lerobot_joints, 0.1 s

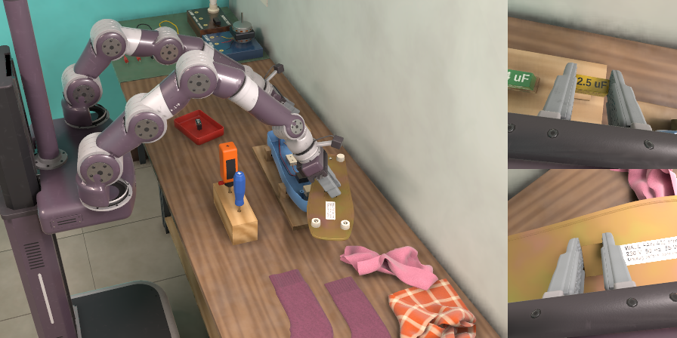R joints 9 48 -10 96 143 -15 48, 634 -315 154, 51 -24 -82, -41 -91 1, 24. L joints 0 36 56 37 158 -2 23, 715 187 88, 76 1 -65, 1 -100 1, 36. Torso joints 648. Base. Camera 5 -1496 1206, 26 76 -60, 95 -32 1
{"right_j1.pos": 9.0, "right_j2.pos": 47.9, "right_j3.pos": -10.4, "right_j4.pos": 96.3, "right_j5.pos": 143.4, "right_j6.pos": -15.3, "right_j7.pos": 47.8, "right_grip.pos": 25, "left_j1.pos": -0.4, "left_j2.pos": 35.9, "left_j3.pos": 56.4, "left_j4.pos": 36.6, "left_j5.pos": 157.7, "left_j6.pos": -1.6, "left_j7.pos": 23.5, "left_grip.pos": 38, "t1.pos": 647.5, "forward.pos": 0.0, "left.pos": 0.0, "turn_left.pos": 0.0}

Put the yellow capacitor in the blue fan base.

{"right_j1.pos": 9.0, "right_j2.pos": 47.8, "right_j3.pos": -10.3, "right_j4.pos": 96.3, "right_j5.pos": 143.5, "right_j6.pos": -15.4, "right_j7.pos": 47.6, "right_grip.pos": 0, "left_j1.pos": -3.9, "left_j2.pos": 27.8, "left_j3.pos": 58.5, "left_j4.pos": 40.1, "left_j5.pos": 143.2, "left_j6.pos": -5.5, "left_j7.pos": 40.2, "left_grip.pos": 28, "t1.pos": 647.1, "forward.pos": 0.1, "left.pos": 0.0, "turn_left.pos": 0.0}
